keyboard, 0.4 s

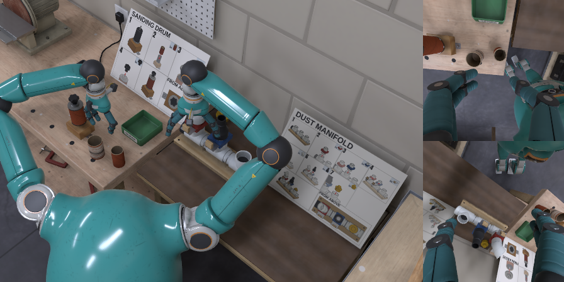R -10 1140 1001, 0 100 0, -100 0 7, 126, tips 0 -75 146, 12 74 147, -12 74 147. L -309 1244 1111, 0 100 0, 78 0 -62, 55, tips 0 37 146, 12 -35 146, -12 -36 147. Base. Camera 1478, 3 76 65, 100 -4 0

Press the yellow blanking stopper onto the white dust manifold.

B -6 -4 12.3
